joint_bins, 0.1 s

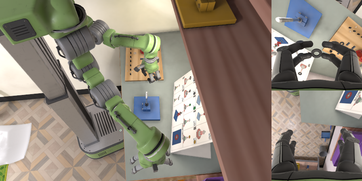R joints 75 -8 82 43 109 160 44, 192 -622 262, 0 0 -100, 98 -18 0, 126, tips 18 -74 147, 18 74 147, -18 74 147, -18 -74 147. L joints -52 7 58 42 51 -136 20, 383 -194 186, 1 0 -100, -11 99 0, 20, tips 18 20 129, 18 -17 129, -18 -21 130, -18 21 130. Torso joints 801. Base. Camera 110 -768 1062, 16 51 -85, 92 -38 -5

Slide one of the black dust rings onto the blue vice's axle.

128 128 128 128 128 128 128 255 128 128 128 128 128 128 128 128 128 128 128 128 118 138 122 124 128 127 115 41 128 128 128 128 128 128 128 128 128 128 128 128 128 128 128 128
